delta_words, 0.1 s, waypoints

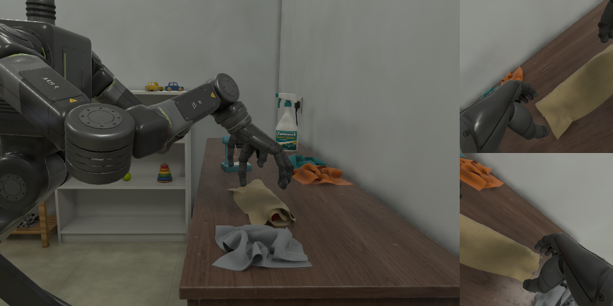R 77 217 819, -1 100 4, 100 0 6, 72, tips 15 4 125, 21 91 126, 4 91 125, -13 90 122, -27 90 109. L 49 222 1043, 0 100 -4, -100 -1 -6, 69, tips 15 -5 125, 21 -89 126, 4 -89 125, -13 -89 122, -27 -89 109. Base. Camera 1108, 0 18 98, 100 -1 0

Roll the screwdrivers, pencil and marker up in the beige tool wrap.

R right 10 down 2 away 4 tipaway 3 ccw 2 open 16t500492500i500507500m500508500r500509500l500509497 L right 10 down 2 near 14 tipnear 3 ccw 2 tipright 1 open 19t500509500i500491500m500490500r500490500l500491497 B500500500
